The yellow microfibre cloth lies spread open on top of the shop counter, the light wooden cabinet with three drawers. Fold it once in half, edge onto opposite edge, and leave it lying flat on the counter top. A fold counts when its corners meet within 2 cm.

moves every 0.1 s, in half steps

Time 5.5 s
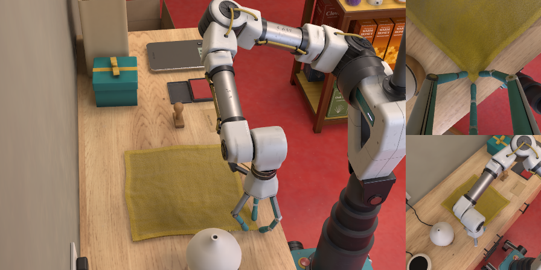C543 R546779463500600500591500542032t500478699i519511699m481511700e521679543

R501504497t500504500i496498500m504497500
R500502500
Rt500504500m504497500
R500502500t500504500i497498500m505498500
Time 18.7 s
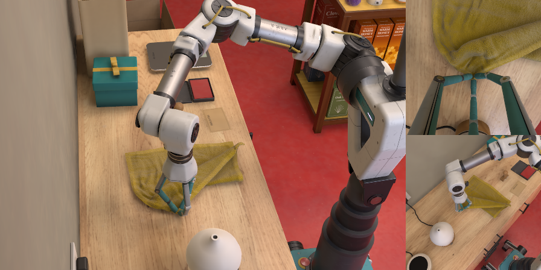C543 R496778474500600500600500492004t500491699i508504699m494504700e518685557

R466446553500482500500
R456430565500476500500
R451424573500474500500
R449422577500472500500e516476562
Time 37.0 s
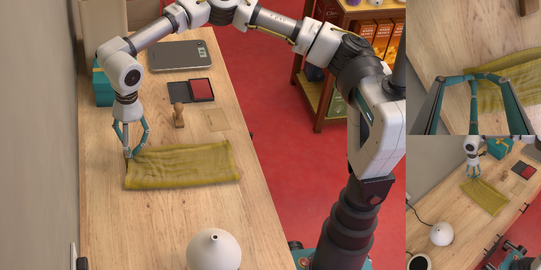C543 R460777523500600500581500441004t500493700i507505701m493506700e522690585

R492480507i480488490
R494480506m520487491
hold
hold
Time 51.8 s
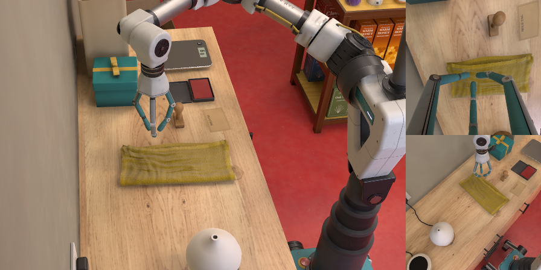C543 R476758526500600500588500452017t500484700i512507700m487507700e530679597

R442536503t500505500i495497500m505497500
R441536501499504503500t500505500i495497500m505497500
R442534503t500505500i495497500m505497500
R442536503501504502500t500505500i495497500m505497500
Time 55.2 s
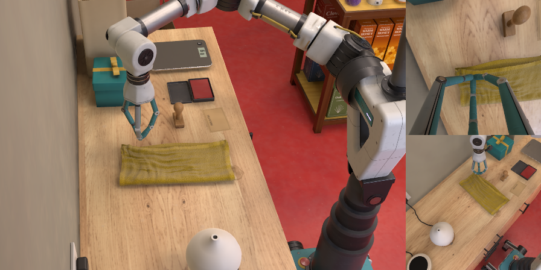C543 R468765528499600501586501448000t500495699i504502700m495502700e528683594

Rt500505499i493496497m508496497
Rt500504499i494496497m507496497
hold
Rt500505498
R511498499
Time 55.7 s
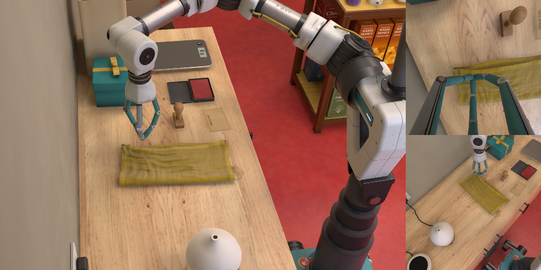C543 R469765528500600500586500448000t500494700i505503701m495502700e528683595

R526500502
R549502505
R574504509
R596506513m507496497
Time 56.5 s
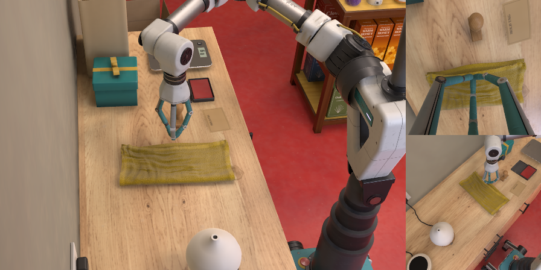C543 R491767531499600500586500448000t500494699i504502700m495502700e537682609

R633508517i494496497
R631512517
R623512516
R606516514e534512541
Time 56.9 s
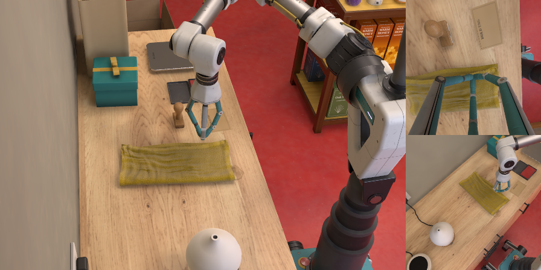C543 R512769535499600500586501448000t500494699i505502700m495502700e544683618

R584524511e525508529
R559530508e516512521
R538530506m506496497
R524526507
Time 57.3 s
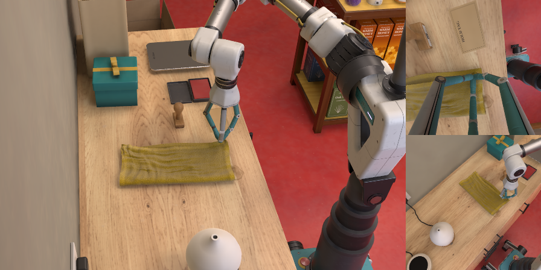C543 R526773537500600500586500448000t500494699i505502700m495502700e547684621

R520524507
R520522507i494496497
R523518508
R520512507t500506498i490494496m509495496
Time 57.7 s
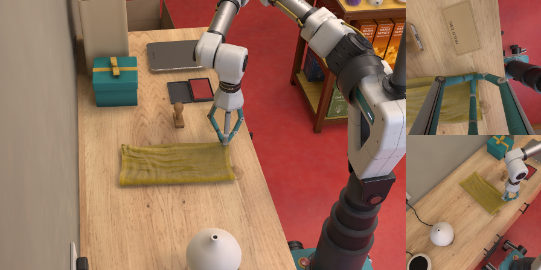C543 R529777538500600500586500448000t500493699i505502700m495502700e547686623

R515506506t500511496i485491493m515492493
Rt500512496i483490493m517491493
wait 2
Rt500512496
Ri483490493m517492493
hold
R502498499i483490492
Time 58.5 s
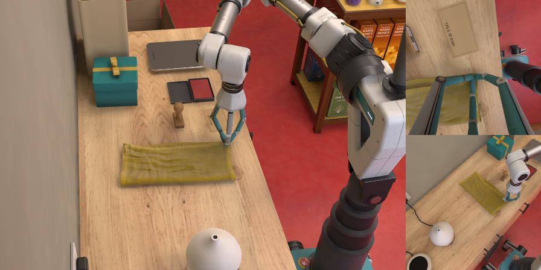C543 R530778539500600500586500448000t500494699i503502701m495501700e548687624

R502484499
R498468497
R483448489
R462436482
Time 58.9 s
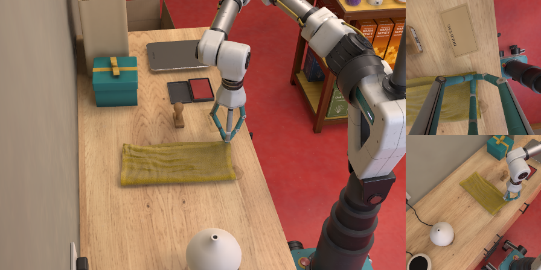C543 R530776539500600500586500448000t500494699i503502701m495501700e549685624

R445438476
R433444471e482472471
R440458474i484491492
R452468479
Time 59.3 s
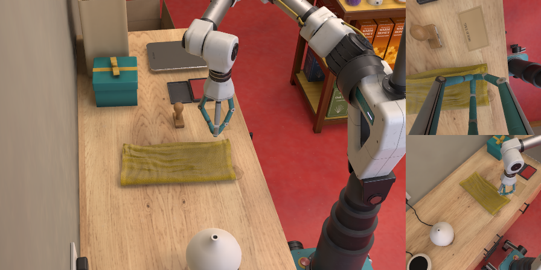C543 R520765535500600500586500448000t500494699i503502701m495501700e545681619

R472482486
Rt500509497i488493494m513494495
Rt500505498i494496496m508496497
Rt500504498m507496497
Ri494496497
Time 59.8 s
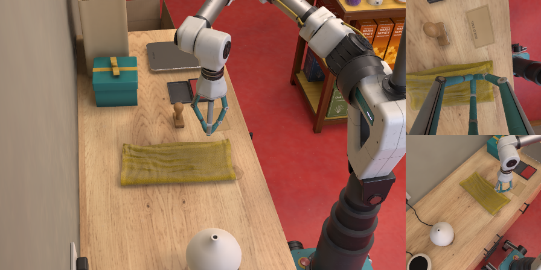C543 R516763534500600500586500448000t500494699i504503700m495502700e544680617

Rm507496497
R496492497t500502499i496497498m504498498
R484486493500498500500t500491500i507504499m493505499
R470474487t500479501i519511500m481512500
R453464481500496500500t500476500i523513500m478513500
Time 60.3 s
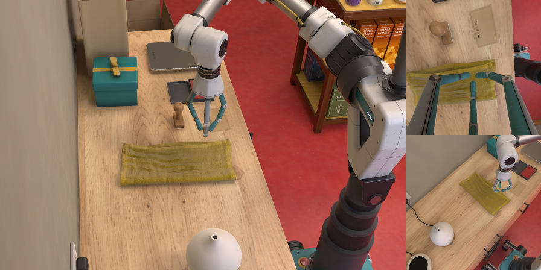C543 R513761533500600500586500449028t500478700i517509700m483510700e543679616

R441456476501494502500m484509500
R433450473501494502500t500494500i507504500
R429446471501494502500
R429446471500494500500t500501500i499500500m500501500e477482458
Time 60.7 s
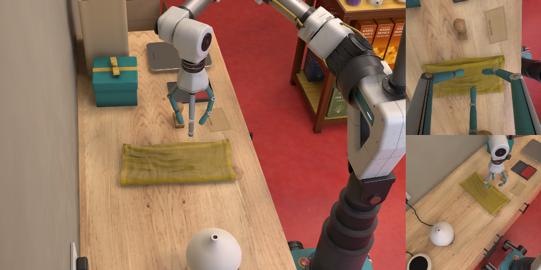C543 R501753529500600500588500452052t500468700i528516700m472516699e540676610

R430446473500494500500t500501500i499500500m501500500e477480455
R433448473500494500500e478484457
R441454476501494502500e480488461
R453464481e484492468
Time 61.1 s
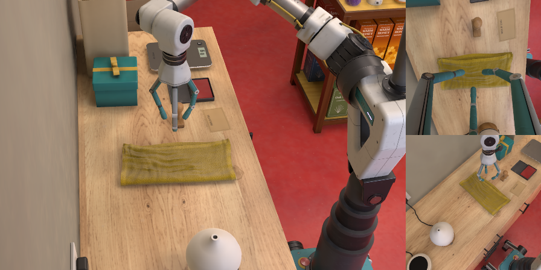C543 R490746525501600500589500455050t500469700i527516700m473516699e536673602

R467474486499496503500e491494480
hold
hold
R501496497500500500500
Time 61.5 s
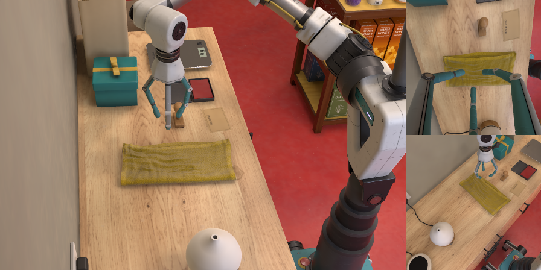C543 R487743524500600500590500456050t500469700i527516700m473516699e535672599

hold
hold
R503498498
hold
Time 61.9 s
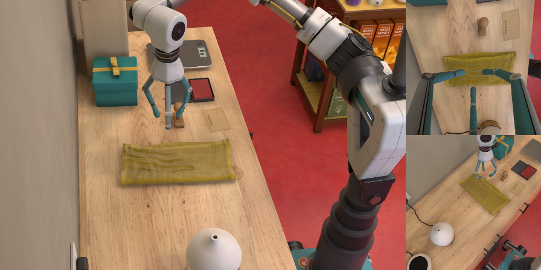C543 R487743523500600500590500456050t500469700i527516700m473516699e534672599

hold
hold
hold
hold
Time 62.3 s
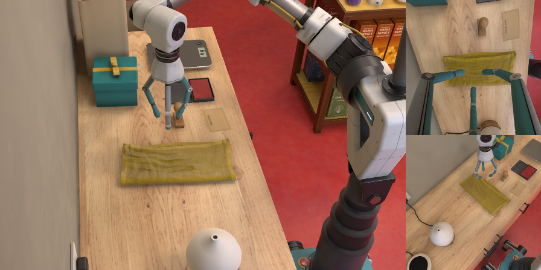C543 R487743524500600500590500456050t500469700i527516700m473516699e534672599

done
